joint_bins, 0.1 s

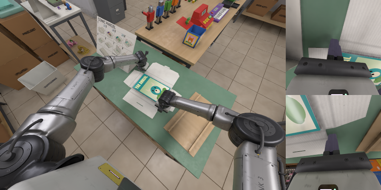R joints 83 7 -117 90 -96 63 89, 456 24 869, -2 -2 -100, -6 -100 2, 0. L joints 73 32 -96 55 -104 54 26, 701 319 873, 30 4 -95, -5 -100 -5, 0. Torso joints 399. Base. Camera 213 32 1526, 37 22 -90, 52 -86 0

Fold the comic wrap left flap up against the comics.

127 128 128 128 128 128 128 3 128 128 128 128 128 128 128 0 128 128 128 128
